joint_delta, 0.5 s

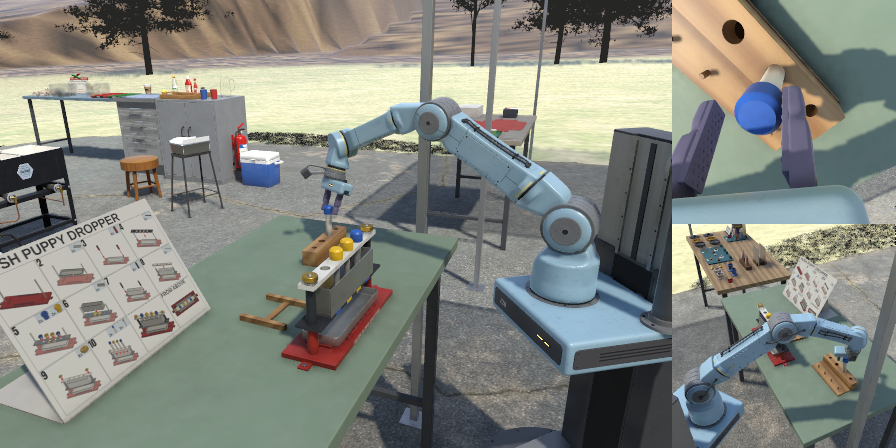R joints 45 52 -6 62 7 73 74, 563 -454 130, 31 14 -94, 42 -91 0, 44. Torso joints 515. Camera 798 1012 596, -17 -93 -33, -98 19 -2

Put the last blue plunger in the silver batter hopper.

R500500500500500500500476
